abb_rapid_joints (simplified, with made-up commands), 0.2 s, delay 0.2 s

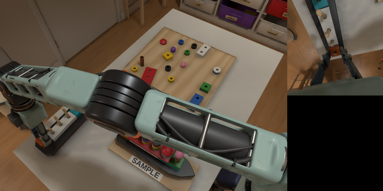R joints -20 74 -15 41 27 67 92, 686 235 87, -2 19 -98, -100 -5 2, 37. Torso joints 386. Base. Camera 218 230 767, 35 -42 -83, -79 -61 -2
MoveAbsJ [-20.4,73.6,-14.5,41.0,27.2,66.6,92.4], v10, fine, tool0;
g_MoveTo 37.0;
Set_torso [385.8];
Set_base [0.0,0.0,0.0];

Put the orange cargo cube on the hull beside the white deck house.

MoveAbsJ [-20.2,75.8,-14.2,40.2,27.3,65.1,92.1], v50, fine, tool0;
g_MoveTo 24.1;
